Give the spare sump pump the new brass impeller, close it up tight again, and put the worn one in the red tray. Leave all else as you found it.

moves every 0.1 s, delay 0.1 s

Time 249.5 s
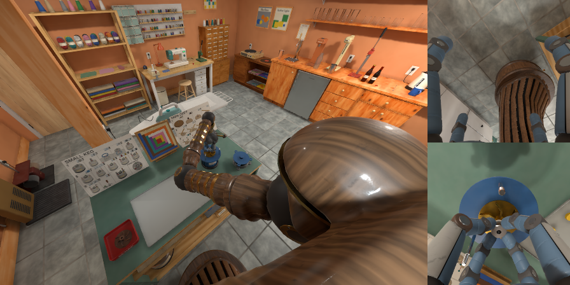C546 R492703431500600500414500450021t500480678i520499678m501521679r480501678e471635330 L383731151500600500425500566196t500610679i610500679m500390679r390500679e485646137 E464546

R501498500500551500500e487482503
R501498500500551499500
R501498500500551499500r513498493e489482504
R501498500500550500500
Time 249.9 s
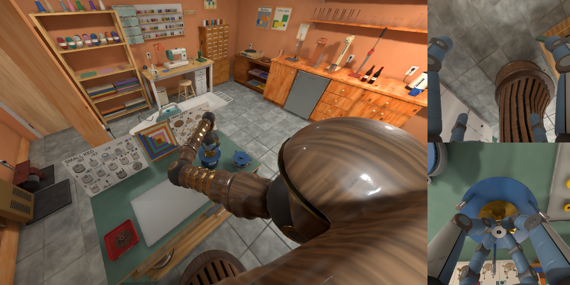C546 R492703431500600500403500525021t500480678i520499678m501521679r480501678e466628331 L383731151500600500424500566196t500610679i610500679m500390679r390500679e485646137 E464546

R501498500500549500500e491483505
R501498500500548499500
R501498500500548499500e492483505
R501498500500549500500
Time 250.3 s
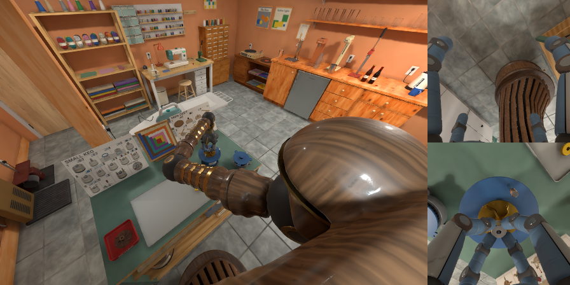C546 R492703431500600500446501584021t500480678i520499678m501520678r480500678e462621332 L383731151500600500424500566196t500610679i610500679m500390679r390500679e485646137 E464546

R502498500500549500500
R502498500500549500500i487503493m497486492e495485505
R502498500500549500500
R502498500500549500500e496486505
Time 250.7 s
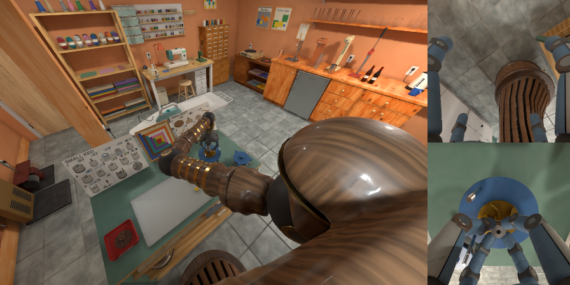C546 R492703431500600499518501598021t500480678i520499678m500520678r480500678e459615334 L383731151500600500424500566196t500610679i610500679m500390679r390500679e485646137 E464546

R501498500500549500500
R501498500500549500500e496486504
R501498499500548500500
R502498499500548500500e497487504
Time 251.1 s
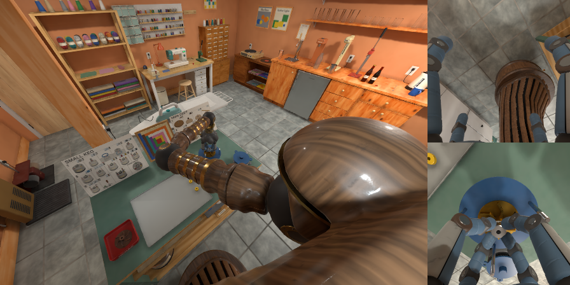C546 R492703431499600500580501559021t500480678i520500678m500520678r479500678e457609336 L383731151500600500424500566196t500610679i610500679m500390679r390500679e486646137 E464546

R502498499500549500500
R501498499500549499500e498488505
R501498499500548499500e497483506
R501498499500547500500e498482507
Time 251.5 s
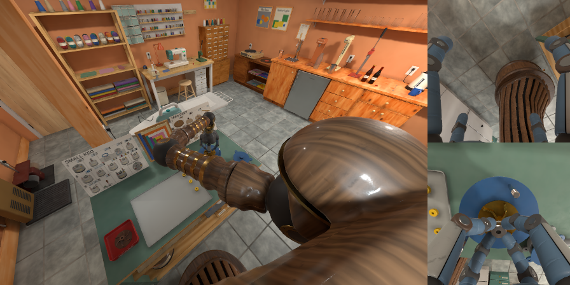C546 R492703431500600500599500489021t500480678i520500678m500520678r479500678e456604338 L383731151500600500424500566196t500610679i610500679m500390679r390500679e486646137 E464546

R501498499500546500500
R501498499500546500500e499491503
R501498499500547500500
R501498499500547500500t500509495i488502494e500492504
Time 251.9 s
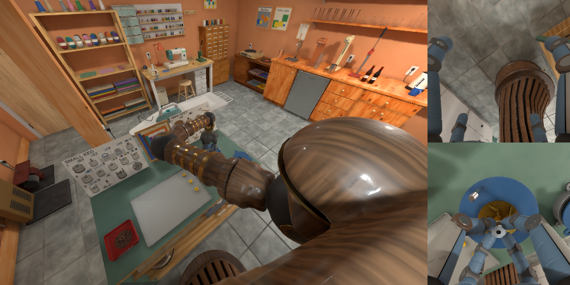C546 R492703431500600500568500427021t500480678i520500678m500520678r479500678e455597340 L383731151500600500425500566196t500610679i610500679m500390679r390500679e486646136 E464546

R501498500500546500500t500505498i494501497m499493497r506500497e500485506
R501498500500546500500t500499500i501500500m500501500r499500500e500486505
R501498499500532499500e500501500
R501499499500496499500t500498500i502500500m500501500r499500500e500516493
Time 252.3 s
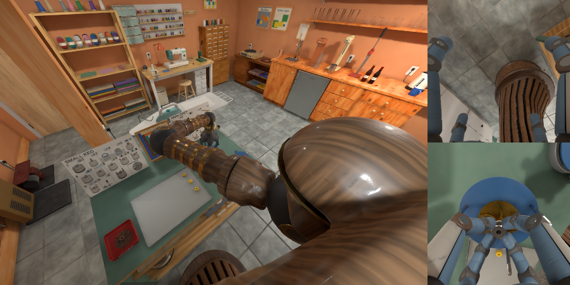C546 R492703431500600500507500400024t500479679i521500678m500522679r478500679e455592342 L383731151500600500424500566196t500610679i610500679m500390679r390500679e485646137 E464546

R501500499500465500500t500498500i502500500m500502500r499500500
R501500500500454501500t500497500i503500500m500503500r497500500
R501500500500453501500t500494500i506500500m500506500r494500500e502509498
R502500499500453500500i506500500
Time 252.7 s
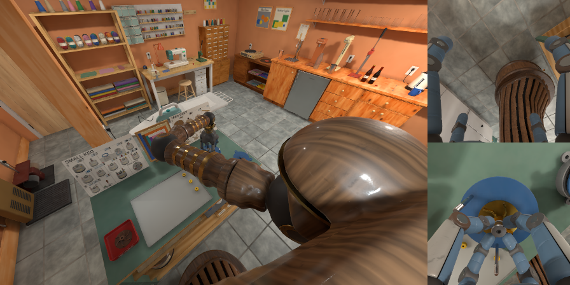C546 R492703431500600500553500415029t500476679i524500678m500524679r476500679e455599340 L383731151500600500424500566196t500610679i610500679m500390679r390500679e486646137 E464546

R501499500500453500500i504500501e501508497
R501500499500453500500r499500500
R501499500500453500500
R501499499500454501500e502509497
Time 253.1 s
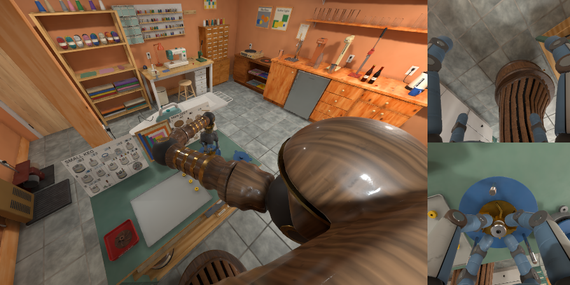C546 R492703431500600500596500471038t500471679i529500679m500528679r471500679e456602338 L383731151500600500425500566196t500610679i610500679m500390679r390500679e485646137 E464546

R501500499500453501500
R501500500500452500500e503510498
R502500500500451500500
R502499500500451500500
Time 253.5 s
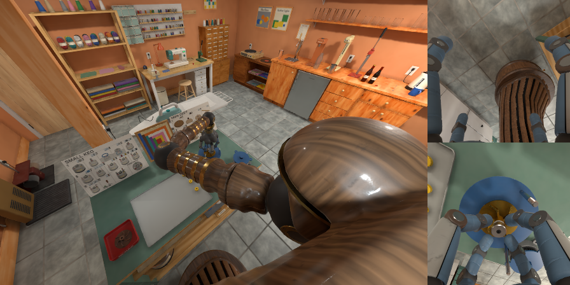C546 R492703431500600500591500542038t500471679i529500679m500529679r471500679e456607337 L383731151500600500424500566196t500610679i610500679m500390679r390500679e485646137 E464546

R501500499500451500500e504511498
R501500499500451501500
R501499500500452501500
R502500500500452500500e506514498
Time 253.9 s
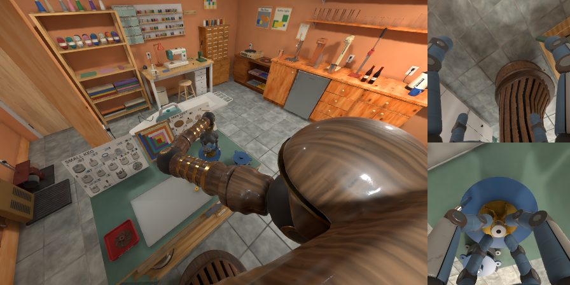C546 R492703431500600500537500593038t500471679i529500679m500529679r471500679e458612335 L383731151500600500424500566196t500610679i610500679m500390679r390500679e485646137 E464546

R501500500500451500500
R501500500500451500500e507514497
R501499499500452500500
R501499499500452500500e507514497
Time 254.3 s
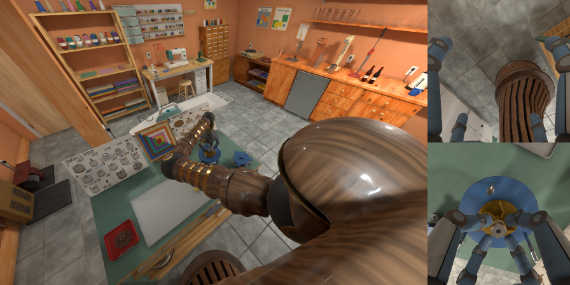C546 R491703431500600500464500593038t500471679i529500679m500529679r471500679e461619333 L383731151500600500424500566196t500610679i610500679m500390679r390500679e485646137 E464546

R502500499500451500500
R501500500500451500500e509514498
R502500500500451500500
R501499500500451501500
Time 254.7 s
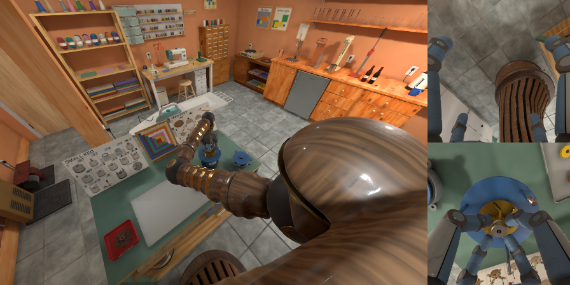C546 R491703431501600500410501544038t500471679i529500679m500529679r471500679e464626331 L383731151500600500424500566196t500610679i610500679m500390679r390500679e485646137 E464546

R502500499500450501500e511515498
R502500499500449500500
R501500500500449500500e512516498
R501500500500449500500t500506500i494500500m500494500r506500500
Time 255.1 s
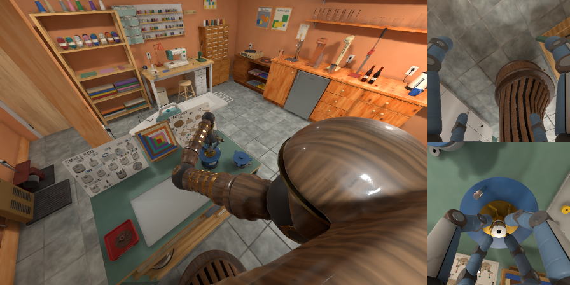C546 R492703431501600500405501469038t500471679i529500679m500529679r471500679e469633330 L383731151500600500424500566196t500610679i610500679m500390679r390500679e485646137 E464546

R501499499500449501500t500511500i489500500m500489500r511500500e514515498
R501499499500459501500t500503499i495500498m500496498r504500498
R501500500500480501500t500501499i497500499m500498499r502500499
R501500500500495500500t500502499i497500499m501497499r503500499
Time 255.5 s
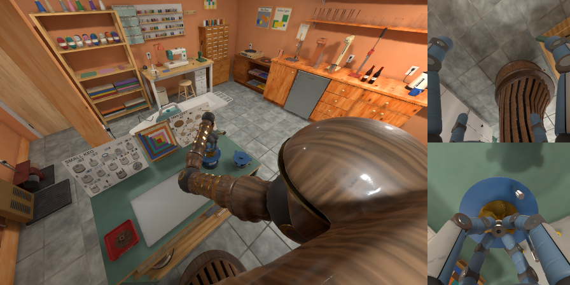C546 R492703431500600500444500417025t500478679i522500679m499522679r478500678e475640329 L383731151500600500424500566196t500610679i610500679m500390679r390500679e485646137 E464546

Rt500507498i491500497m501491497r509500497
Rt500510496i486500493m501485494r514500494
R501500499500510501500t500507497i488500494m500488494r511500495
R501499499500530500500e489489501
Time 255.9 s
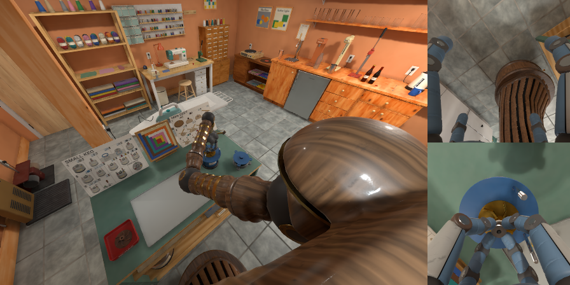C546 R492703431501600500443500418021t500480678i521500679m500521679r480500678e475640329 L383731151500600500424500566196t500610679i610500679m500390679r390500679e485646137 E464546

R501499500500546500500t500508496i487501494m500488494r511500494
R501500500500551500500t500509496i486501493m500487493r513500493e485483503
R501499499500551500500t500510495i484501492m499485492r514500493
R501499499500551500500r514499493e487482503
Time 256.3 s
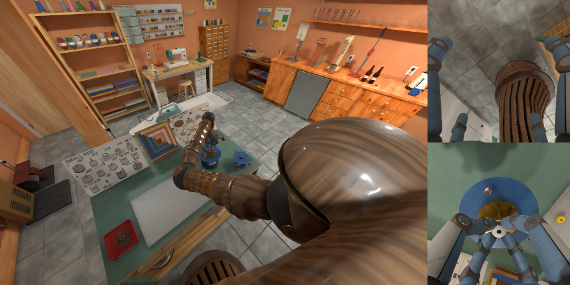C546 R492703431500600500404500471021t500480678i521499679m501521679r480500678e470634330 L383731151500600500425500566196t500610679i610500679m500390679r390500679e485646137 E464546

R501499500500551499500i485502492
R501499500500550499500e489483505
R501499500500549500500
R501499500500549500500e491483505
